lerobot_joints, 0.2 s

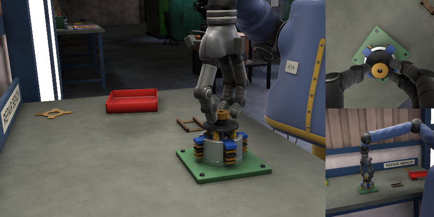R joints 129 -7 -108 81 -73 41 -22, 702 273 122, 1 0 -100, -94 -35 -1, 41, tips 0 -33 176, 15 31 178, -15 31 178. Torso joints 466. Base. Camera 1172 902 347, -45 -85 -27, -88 48 -4
{"j1.pos": 128.5, "j2.pos": -7.2, "j3.pos": -108.1, "j4.pos": 81.0, "j5.pos": -73.0, "j6.pos": 40.5, "j7.pos": -22.0, "grip.pos": 27, "thumb_x.pos": 0.0, "thumb_y.pos": -32.5, "thumb_z.pos": 176.3, "index_x.pos": 15.2, "index_y.pos": 31.0, "index_z.pos": 177.7, "middle_x.pos": -15.2, "middle_y.pos": 30.6, "middle_z.pos": 177.7, "t1.pos": 466.3, "forward.pos": 0.0, "left.pos": 0.0, "turn_left.pos": 0.0}

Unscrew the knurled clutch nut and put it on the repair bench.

{"j1.pos": 126.0, "j2.pos": -7.0, "j3.pos": -104.7, "j4.pos": 79.7, "j5.pos": -77.9, "j6.pos": 37.9, "j7.pos": 2.3, "grip.pos": 27, "thumb_x.pos": 0.0, "thumb_y.pos": -32.5, "thumb_z.pos": 176.1, "index_x.pos": 15.2, "index_y.pos": 30.4, "index_z.pos": 177.6, "middle_x.pos": -15.2, "middle_y.pos": 30.2, "middle_z.pos": 177.7, "t1.pos": 466.0, "forward.pos": 0.0, "left.pos": -0.2, "turn_left.pos": 0.0}
